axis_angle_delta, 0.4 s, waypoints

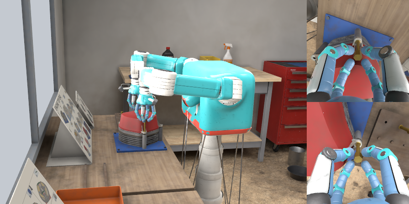R 381 -146 978, 1 0 -100, -48 -87 -1, 22, tips 0 -18 123, 18 0 123, 0 18 123, -18 0 123. L 365 62 980, 0 -1 -100, 42 91 0, 22, tips 0 17 123, 18 0 123, 0 -18 123, -18 0 123. Base. Camera 600 1528 1469, -18 -95 -26, -98 17 3

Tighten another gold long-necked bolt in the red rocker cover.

right position: 0.0 0.0 0.0; rotation: 0.00 0.04 -1.00 3.3; gripper: 1.1; thumb: 0.0 0.6 0.0; index: -0.7 0.0 0.0; middle: 0.0 -0.7 0.0; ring: 0.8 0.0 0.0
left position: 0.0 0.0 -0.1; rotation: 0.00 0.04 -1.00 2.8; gripper: 0.9; thumb: 0.0 -0.6 0.0; index: -0.7 0.0 0.0; middle: 0.0 0.8 0.0; ring: 0.8 0.0 0.0
base: 0.0 0.0 0.0
